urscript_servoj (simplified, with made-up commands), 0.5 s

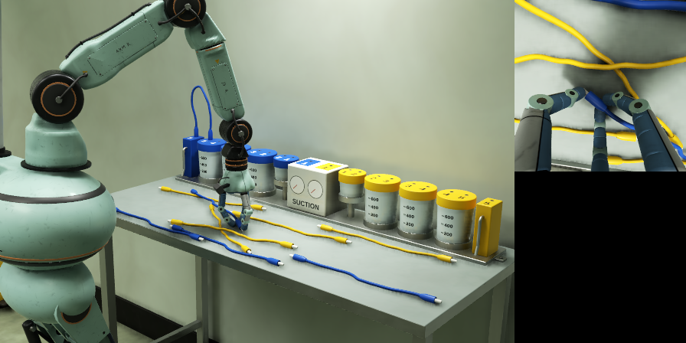R joints 29 47 113 0 16 -99, 380 -229 17, -1 -4 -100, 33 94 -4, 24, tips 0 -34 146, 11 6 146, -13 7 147. Torso joints 315. Base. Camera -973 -1488 676, 72 64 -27, 66 -75 0
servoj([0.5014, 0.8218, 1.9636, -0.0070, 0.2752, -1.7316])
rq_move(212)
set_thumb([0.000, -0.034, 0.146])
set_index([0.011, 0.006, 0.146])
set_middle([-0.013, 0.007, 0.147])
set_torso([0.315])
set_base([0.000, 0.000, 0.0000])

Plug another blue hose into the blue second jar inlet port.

servoj([0.3644, 0.8310, 1.9798, -0.8162, 0.3556, -0.8155])
set_thumb([0.000, -0.033, 0.147])
set_index([0.013, 0.007, 0.147])
set_middle([-0.011, 0.007, 0.147])
